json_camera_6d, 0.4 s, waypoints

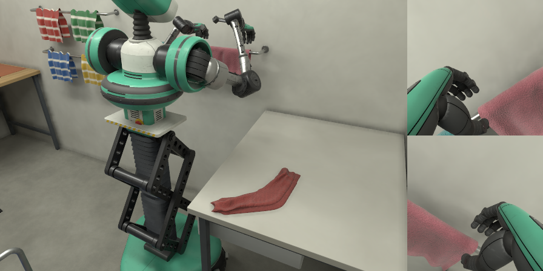R 200 -464 1563, 18 70 69, 46 -68 58, 47, tips 15 16 124, 21 78 126, 4 78 125, -13 79 122, -28 81 109. L 0 -508 1647, 27 52 81, -40 83 -39, 48, tips 15 -15 124, 21 -78 125, 4 -78 125, -12 -79 122, -27 -80 109. Base. Camera 976, -4 -87 -50
{"right": {"position": [0.200, -0.464, 1.563], "rotation": [-0.872, -0.211, 0.441, 0.455, -0.679, 0.575], "gripper": 0.047, "thumb": [0.015, 0.016, 0.124], "index": [0.021, 0.078, 0.126], "middle": [0.004, 0.078, 0.125], "ring": [-0.013, 0.079, 0.122], "little": [-0.028, 0.081, 0.109]}, "left": {"position": [0.000, -0.508, 1.647], "rotation": [0.875, 0.221, -0.430, -0.402, 0.826, -0.394], "gripper": 0.048, "thumb": [0.015, -0.015, 0.124], "index": [0.021, -0.078, 0.125], "middle": [0.004, -0.078, 0.125], "ring": [-0.012, -0.079, 0.122], "little": [-0.027, -0.080, 0.109]}, "base": [0.000, 0.000, 0.000]}

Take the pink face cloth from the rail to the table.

{"right": {"position": [0.213, -0.460, 1.584], "rotation": [-0.883, -0.206, 0.423, 0.451, -0.625, 0.638], "gripper": 0.048, "thumb": [0.015, 0.016, 0.124], "index": [0.021, 0.077, 0.126], "middle": [0.004, 0.078, 0.125], "ring": [-0.013, 0.078, 0.122], "little": [-0.028, 0.081, 0.109]}, "left": {"position": [0.010, -0.501, 1.662], "rotation": [0.881, 0.209, -0.424, -0.391, 0.825, -0.408], "gripper": 0.048, "thumb": [0.015, -0.015, 0.124], "index": [0.021, -0.077, 0.125], "middle": [0.004, -0.078, 0.125], "ring": [-0.012, -0.078, 0.122], "little": [-0.027, -0.080, 0.109]}, "base": [0.000, 0.000, 0.000]}
